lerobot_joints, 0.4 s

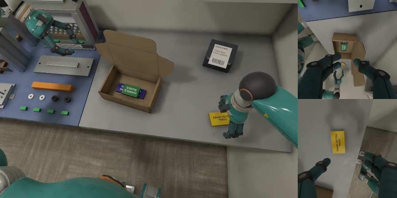R joints 109 98 -71 118 -76 89 28, 441 -327 897, 0 0 -100, -95 -32 0, 83, tips 0 -50 145, 12 50 146, -12 50 147. L joints 121 81 -74 74 -45 90 21, 570 255 1024, -2 -59 -81, 100 -7 3, 30, tips 0 24 145, 12 -23 147, -12 -23 146. Torso joints 355. Base. Camera 205 -163 1505, 39 17 -90, 23 -97 -8
{"right_j1.pos": 109.0, "right_j2.pos": 98.1, "right_j3.pos": -70.5, "right_j4.pos": 118.2, "right_j5.pos": -75.6, "right_j6.pos": 89.0, "right_j7.pos": 27.8, "right_grip.pos": 66, "right_thumb_x.pos": 0.0, "right_thumb_y.pos": -50.4, "right_thumb_z.pos": 145.5, "right_index_x.pos": 11.5, "right_index_y.pos": 49.8, "right_index_z.pos": 146.5, "right_middle_x.pos": -11.5, "right_middle_y.pos": 49.7, "right_middle_z.pos": 146.7, "left_j1.pos": 121.1, "left_j2.pos": 81.3, "left_j3.pos": -74.0, "left_j4.pos": 74.0, "left_j5.pos": -45.5, "left_j6.pos": 89.6, "left_j7.pos": 21.1, "left_grip.pos": 24, "left_thumb_x.pos": 0.0, "left_thumb_y.pos": 23.8, "left_thumb_z.pos": 145.3, "left_index_x.pos": 11.5, "left_index_y.pos": -23.1, "left_index_z.pos": 146.7, "left_middle_x.pos": -11.5, "left_middle_y.pos": -23.0, "left_middle_z.pos": 146.4, "t1.pos": 354.6, "forward.pos": 0.0, "left.pos": 0.0, "turn_left.pos": 0.0}

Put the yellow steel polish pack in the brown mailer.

{"right_j1.pos": 109.0, "right_j2.pos": 98.0, "right_j3.pos": -70.5, "right_j4.pos": 118.2, "right_j5.pos": -75.6, "right_j6.pos": 89.1, "right_j7.pos": 28.0, "right_grip.pos": 66, "right_thumb_x.pos": 0.0, "right_thumb_y.pos": -50.6, "right_thumb_z.pos": 145.4, "right_index_x.pos": 11.5, "right_index_y.pos": 49.5, "right_index_z.pos": 146.5, "right_middle_x.pos": -11.5, "right_middle_y.pos": 50.0, "right_middle_z.pos": 146.7, "left_j1.pos": 121.1, "left_j2.pos": 81.5, "left_j3.pos": -73.9, "left_j4.pos": 74.2, "left_j5.pos": -45.4, "left_j6.pos": 89.4, "left_j7.pos": 21.2, "left_grip.pos": 24, "left_thumb_x.pos": 0.0, "left_thumb_y.pos": 24.1, "left_thumb_z.pos": 145.4, "left_index_x.pos": 11.5, "left_index_y.pos": -23.2, "left_index_z.pos": 147.1, "left_middle_x.pos": -11.5, "left_middle_y.pos": -23.6, "left_middle_z.pos": 146.8, "t1.pos": 354.6, "forward.pos": -0.9, "left.pos": 2.0, "turn_left.pos": -0.6}
